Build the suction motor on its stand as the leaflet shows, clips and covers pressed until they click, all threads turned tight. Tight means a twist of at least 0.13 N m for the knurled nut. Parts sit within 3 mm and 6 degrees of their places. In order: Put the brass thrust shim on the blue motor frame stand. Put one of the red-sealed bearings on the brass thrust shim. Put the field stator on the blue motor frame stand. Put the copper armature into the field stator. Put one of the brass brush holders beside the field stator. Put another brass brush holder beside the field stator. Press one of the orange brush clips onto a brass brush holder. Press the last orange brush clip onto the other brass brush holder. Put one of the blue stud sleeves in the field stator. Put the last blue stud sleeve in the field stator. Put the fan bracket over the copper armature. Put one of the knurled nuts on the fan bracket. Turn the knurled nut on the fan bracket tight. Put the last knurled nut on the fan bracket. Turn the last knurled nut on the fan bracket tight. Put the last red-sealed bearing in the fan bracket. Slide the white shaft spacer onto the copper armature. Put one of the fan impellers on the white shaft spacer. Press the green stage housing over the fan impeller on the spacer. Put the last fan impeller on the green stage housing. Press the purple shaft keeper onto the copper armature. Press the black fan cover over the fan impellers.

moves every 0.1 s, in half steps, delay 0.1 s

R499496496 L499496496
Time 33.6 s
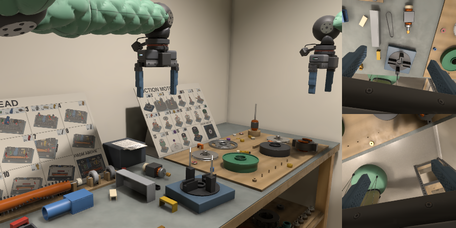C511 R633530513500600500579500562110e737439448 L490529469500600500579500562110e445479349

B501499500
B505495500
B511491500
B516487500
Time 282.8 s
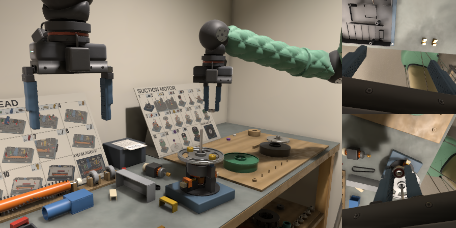C511 R530539468500600501597500476021e648506510 L459529372500600500579500562110e435443252

R464468404e404468513
R469472415e412470511
R477478434e429484500
R486496460e458502491
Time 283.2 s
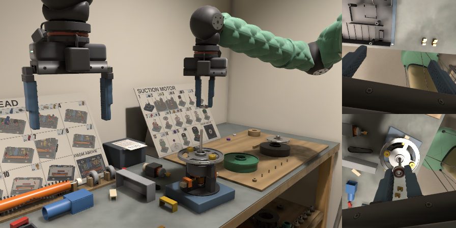C511 R522533449500600501597500476021e630499514 L459529373500600500579500562110e435443253

R496514480
R503524495
R504526499
R502516499
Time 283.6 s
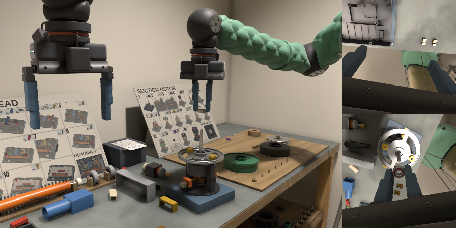C511 R521536445500600500597500476021e625500512 L459529373500600500579500562110e435443253

R502504499
hold
hold
R502512499
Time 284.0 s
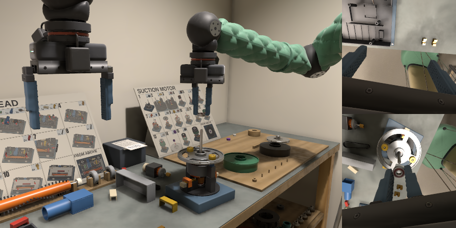C511 R521538445500600500597500476021e626501512 L459529372500600500579500562110e435443253

R504526499
R504536501
R504536501
R504528499
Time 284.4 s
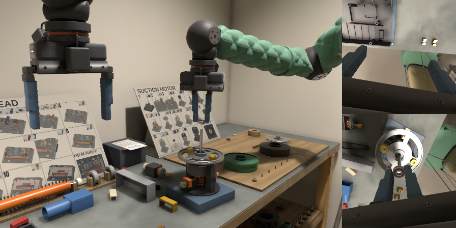C511 R521544445500600500597500476021e627503511 L459529373500600500579500562110e435443253

R504518499
R502514499e496500499
R502520499
R502532499
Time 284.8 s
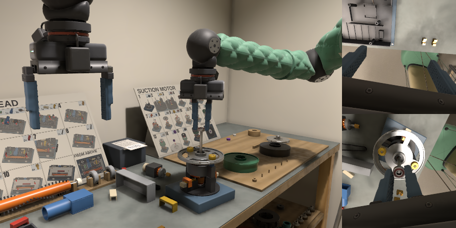C511 R521549445500600500597500476021e628505510 L459529373500600500579500562110e435443253

R504546499
R504546499
R504540499
R501526502
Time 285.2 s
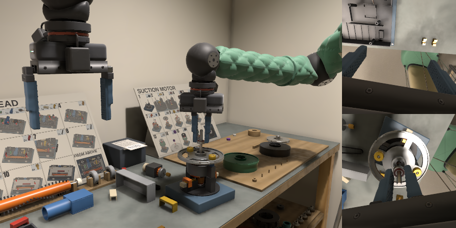C511 R521558445501600500597499476021e630508508 L459529373500600500579500562110e435443253

R502518499
hold
R504502499
hold
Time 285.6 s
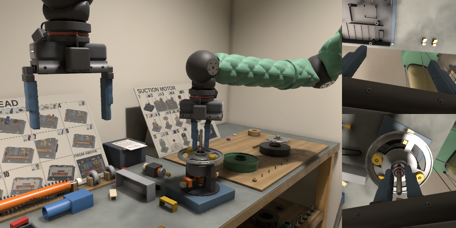C511 R521562445500600500597500476021e630510507 L459529373500600500579500562110e435443253

hold
R502500499
R504504499e492498502
R504506499
R504504499
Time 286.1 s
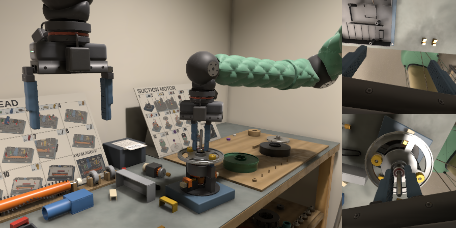C511 R521563445500600500597500476021e630510507 L459529373500600500579500562110e435443253

R504502499
R504500501
R502498501
hold
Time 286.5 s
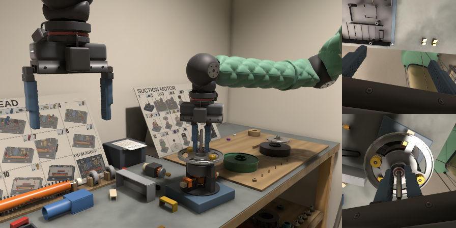C511 R521563445500600500597500476021e631510507 L459529373500600500579500562110e435443253

R500498500
hold
R499498498
R501498498
hold
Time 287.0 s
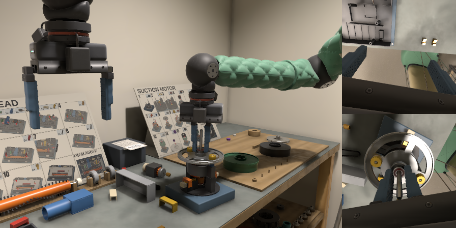C511 R521563445501600500597499476021e630510507 L459529373500600500579500562110e435443253

R503498497
hold
R504498499
R504498501
hold
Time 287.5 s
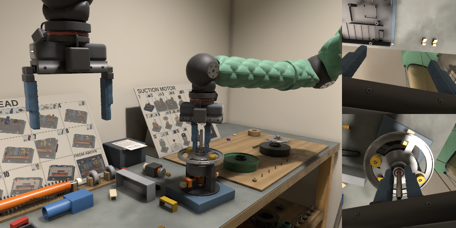C511 R521564445500600500597500476021e630510507 L459529373500600500579500562110e435443253

hold
R502500499
hold
R502500499
hold
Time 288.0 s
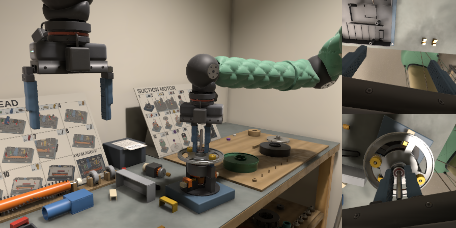C511 R521564445500600500597500476021e631511507 L459529373500600500579500562110e435443253

hold
R502498499500500500510
R502498499500500500507
hold
hold
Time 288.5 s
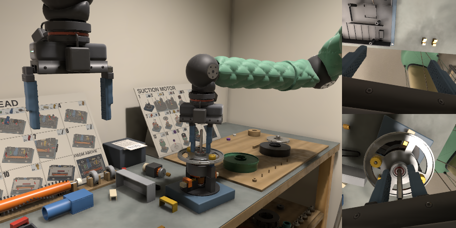C511 R521564445500600500597500476031e631511506 L459529373500600500579500562110e435443253

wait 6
R504500501
hold
hold
hold
R504484499
R504464501
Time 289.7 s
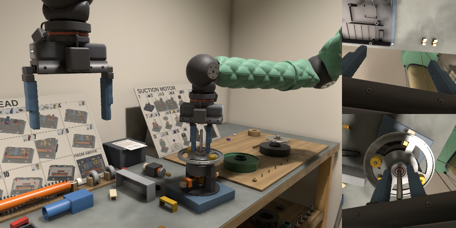C511 R521564445500600500597500476028e631511507 L459529372500600500579500562110e435443253

R504442507
R510432520e498466521
R521446550e523460529
R534472580e550462529
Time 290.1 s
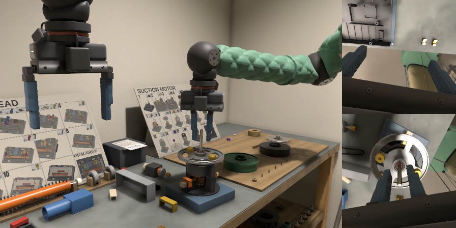C511 R521554447500600500597500476028e631507509 L459529373500600500579500562110e435443253

R542498600e568468526
R542510602e568470520
R542516600e565474515
R540516601e562474511
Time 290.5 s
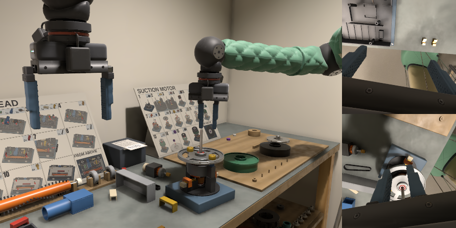C511 R528552466500600500597500476028e645499515 L459529373500600500579500562110e435443253

R538518601e557474510
R540518601e555474509
R540518601e550478506
R542516602e547478505
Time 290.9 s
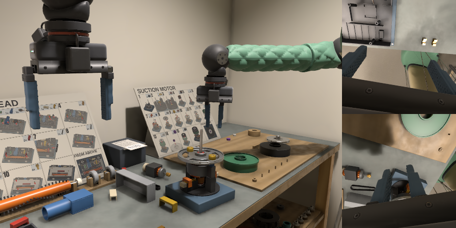C511 R536556487500600500597500476028e658493517 L459529372500600500579500562110e435443252

R542518602e543480504
R540518601e536484502
R540518603e530484502
R540518601e526482503
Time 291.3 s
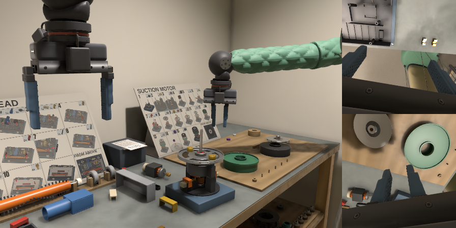C511 R544561509500600500597500476028e669489518 L459529373500600500579500562110e435443252

R542518600
R539516599
R542516602
R540518601
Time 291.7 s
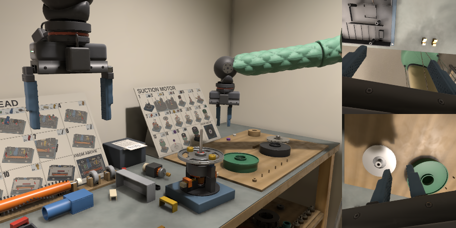C511 R552565530500600500597499476028e676485518 L459529373500600500579500562110e435443252

R542518602e501490504
R540518601
R542518602
R539518599
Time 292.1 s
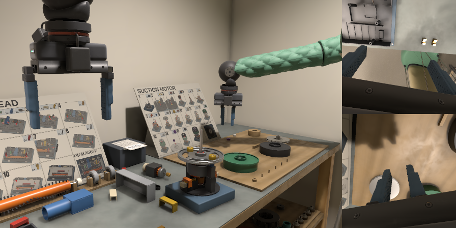C511 R560569552501600499597499476028e678483519 L459529373500600500579500562110e435443252

R540516601
R539516599
R540516601e469500507
R540516603e463498509
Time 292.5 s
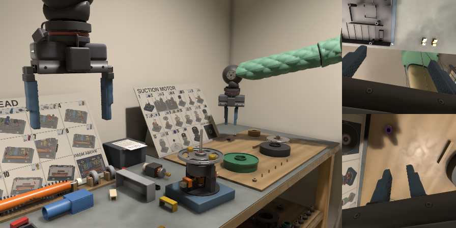C511 R568573573500600499597499477028e677483519 L459529373500600500579500562110e435443252

R539516599
R539518597
R536516589
R530514575
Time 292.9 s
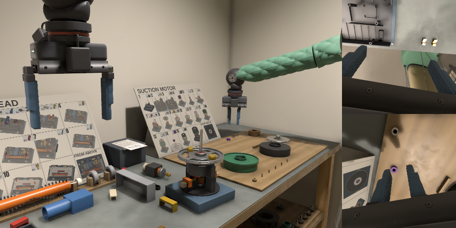C511 R576578595500600499597500476028e671483520 L459529373500600500579500562110e435443252

R520518546
R509520522
R504514505
hold
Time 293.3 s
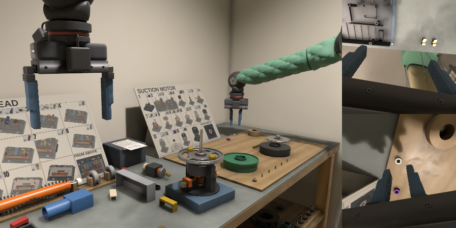C511 R580582606500600499597500476028e664485520 L459529373500600500579500562110e435442252

R501498498
hold
hold
hold
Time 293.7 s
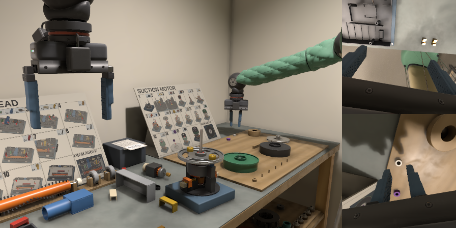C511 R580583606500600500597500476028e664485520 L459529373500600500579500562110e435442252

hold
R499496498
hold
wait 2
R504512499
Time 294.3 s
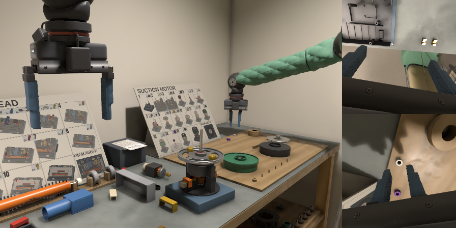C511 R580583606500600500597500476028e664485520 L459529373500600500579500562110e435442252

R504528499
R501542498
R501544498e457522494
R503538497e461518495
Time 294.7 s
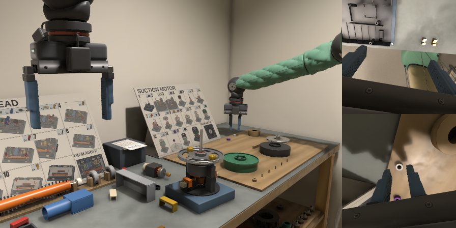C511 R580590606500600500597500476028e661488520 L459529373500600500579500562110e435442252

R502522499e463514496
R501510498501500502500
hold
hold
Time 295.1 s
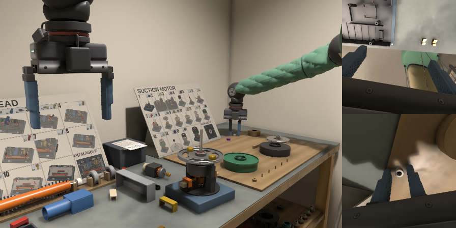C511 R580595606500600500597500476028e658490519 L459529373500600500579500562110e435442252

hold
R502496499500500500472
hold
hold
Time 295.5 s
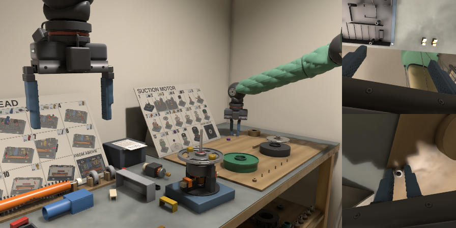C511 R580594606500600500597500476014e659490519 L459529373500600500579500562110e435442252

R501498498
hold
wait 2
R502480499
R501462496
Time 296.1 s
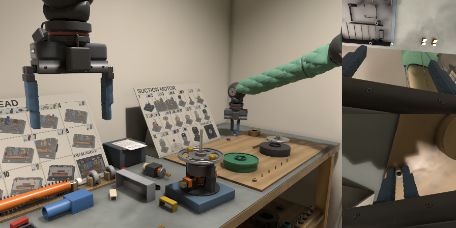C511 R580594606500600500597500476014e659490519 L459529373500600500579500562110e435442252

R495444483
R488440460
R478444431
R469456409e533486499
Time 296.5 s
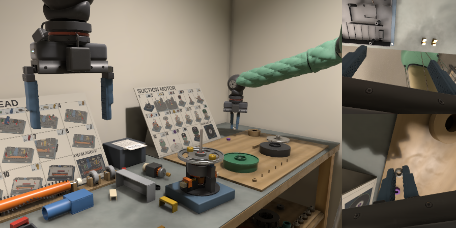C511 R578583601500600500597500476014e665486520 L459529373500600500579500562110e435442252

R465466400e523490500
R462464397e518494499
R463468394e512498499
R464468398
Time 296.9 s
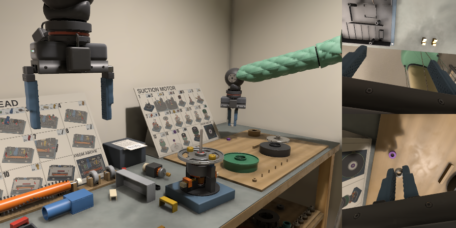C511 R570576580500600501597500476014e675483519 L459529373500600500579500562110e435443252

R464468398
R463466394
R464466396
R464466398e486502502
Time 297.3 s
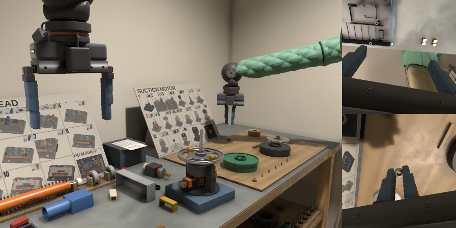C511 R562569559500600500597500476014e679482519 L459529373500600500579500562110e435443252

R464466396e482502503
R465466400e478506504
R464466396e474512503
R465466400e470512503
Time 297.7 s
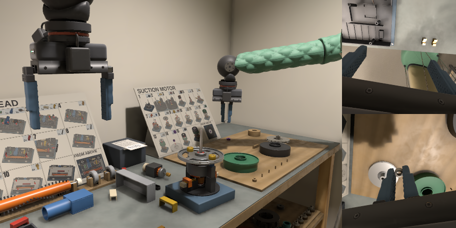C511 R555562537500600500597500476014e678482519 L459529373500600500579500562110e435443252

R464466398e465512502
R464466398
R464466398
R467466399
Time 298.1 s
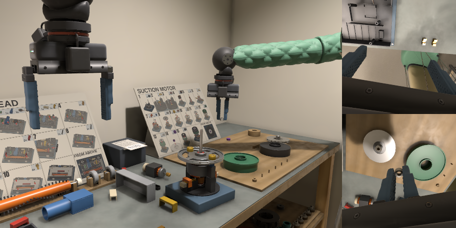C511 R547556516500600500597500476014e673484519 L459529373500600500579500562110e435442252

R464466398
R464466396e440516503
R465466400e437514504
R466466397e432518501
